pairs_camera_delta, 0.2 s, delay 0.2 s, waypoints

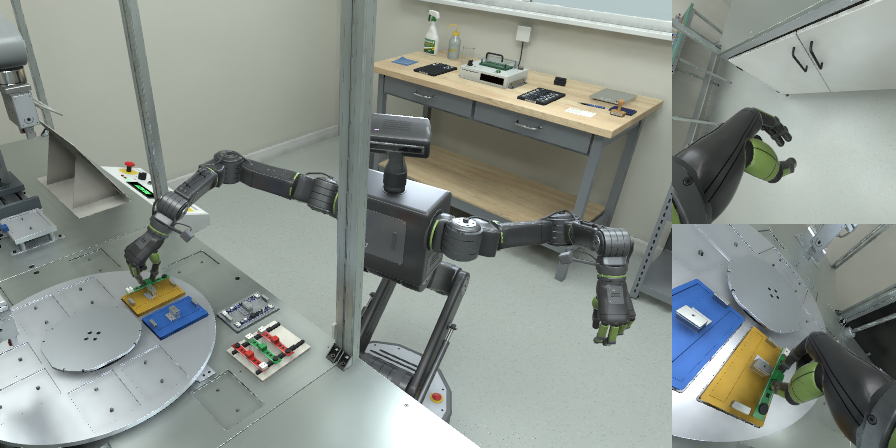R -520 152 1466, -12 80 58, -72 34 -61, 6, tips 16 29 125, 16 55 126, 6 45 63, -10 43 56, -22 42 50. L 627 257 1282, 10 73 68, 6 -69 72, 25, tips 15 -27 124, 24 -67 125, 7 -67 126, -10 -40 66, -21 -39 59. Base. Camera 939, 2 -86 -52

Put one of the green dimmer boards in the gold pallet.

R: position x=-3 y=+10 z=+4 rotation rx=+0.4 ry=-1.0 rz=-0.4 grip=-6 thumb thumb_x=+1 thumb_y=+10 thumb_z=-3 index index_x=+2 index_y=-10 index_z=-4 middle middle_x=+0 middle_y=+0 middle_z=+1 ring ring_x=-1 ring_y=-1 ring_z=+0 little little_x=+0 little_y=+0 little_z=+0 | L: position x=+0 y=+0 z=+0 rotation rx=-0.2 ry=+0.0 rz=+0.3 grip=+1 thumb thumb_x=+0 thumb_y=+0 thumb_z=+0 index index_x=+0 index_y=-1 index_z=-1 ring ring_x=+0 ring_y=+0 ring_z=+0 little little_x=+0 little_y=+0 little_z=+0 | base forward=+0 left=+0 turn_left=+0.0
